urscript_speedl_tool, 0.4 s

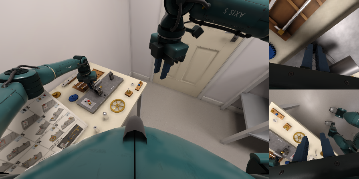R 94 249 288, -1 100 -1, 47 -1 -88, 28. L -303 551 483, 2 100 -6, 99 -1 13, 9. Base. Head 0 50. Camera 592, 0 77 64, 100 0 0

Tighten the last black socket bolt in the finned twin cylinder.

speedl(in_tool([0.000, 0.000, 0.000, 0.00, 0.00, 0.00]), a=5) # right
rq_move(191) # right
speedl(in_tool([-0.002, -0.006, -0.001, -0.11, -0.01, -1.65]), a=5) # left
rq_move(200) # left
set_base([0.000, 0.000, 0.000])
set_head([0.00, 0.00])
